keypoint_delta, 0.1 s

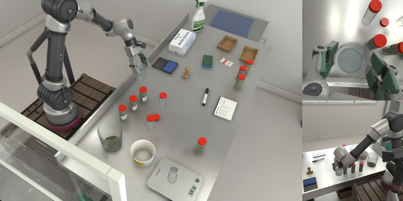R -24 988 1091, 36 88 -30, -64 0 -77, 68. Camera 1154, 3 76 65, 100 -3 0

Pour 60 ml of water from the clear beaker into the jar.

R506454466491503500503499505
